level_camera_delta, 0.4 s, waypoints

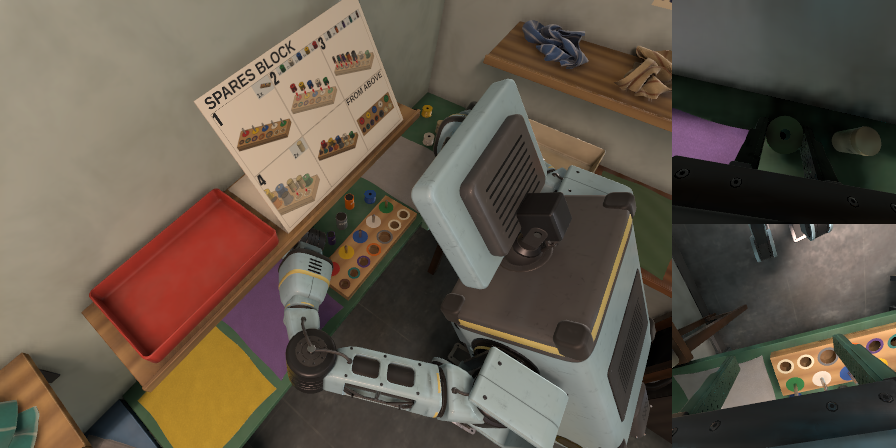R 227 794 539, -1 100 -1, -66 -1 -75, 110. L -208 947 527, -45 81 38, 63 -1 77, 37. Base. Camera 969, -5 84 54, 100 6 0

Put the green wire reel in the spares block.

R482514529494556507500 L500500500500500500489
